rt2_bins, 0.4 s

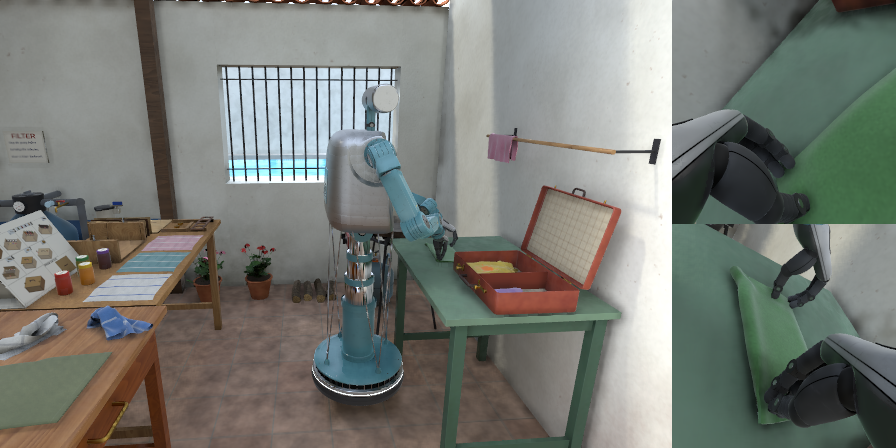R 370 -60 26, 0 0 -100, 77 64 0, 0, tips 16 47 123, 25 51 125, 6 48 125. L 476 127 22, 0 0 -100, -99 15 0, 30, tips 15 -25 124, 21 -69 126, 4 -70 125. Base. Camera -273 -1755 682, 9 96 -27, 100 -9 0

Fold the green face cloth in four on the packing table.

0 128 128 126 128 128 128 255 128 128 128 128 128 128 128 128 128 128 128 128 128 128 128 174 129 128 128 128 128 128 128 128 128 128 128 128
